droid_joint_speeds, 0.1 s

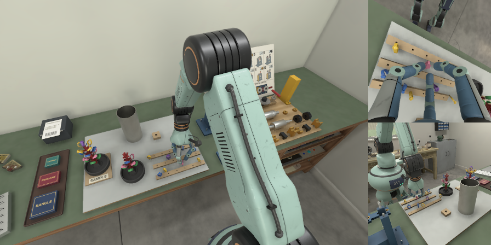R joints 14 37 106 12 51 -95, 382 -67 63, -30 22 -93, 33 94 11, 21, tips 0 -19 147, 16 9 147, -16 9 147. Torso joints 285. Base. Camera 37 164 736, 56 -40 -73, -58 -82 0

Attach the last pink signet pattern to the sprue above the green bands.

[0.00, 0.09, 0.04, 0.02, -0.12, -0.04, 0.85, 0.000, 0.000, 0.000, 0.000, 0.000, 0.000, 0.000, 0.000, 0.000, 0.000, 0.000, 0.000, 0.00]
